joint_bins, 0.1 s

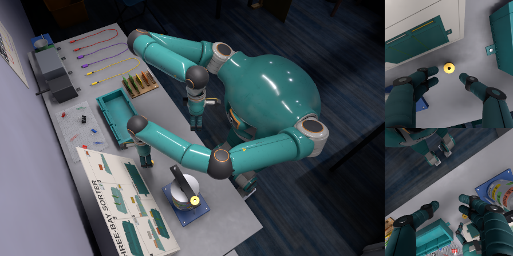R joints 130 59 -62 128 120 -96 48, 320 -79 217, 0 -1 -100, 59 81 0, 37, tips 0 -27 146, 12 27 147, -12 27 147. L joints 125 16 -82 60 -82 87 -50, 527 -127 71, 1 0 -100, -50 -87 -1, 39, tips 0 29 145, 12 -28 146, -12 -28 147. Torso joints 381. Base. Camera 648 342 1007, -32 -43 -84, -81 59 0

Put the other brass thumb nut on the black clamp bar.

128 128 128 128 128 128 128 75 128 128 128 128 128 128 128 128 128 125 128 127 129 126 125 129 80 128 128 128 128 128 128 128 128 128 128 128 128 128
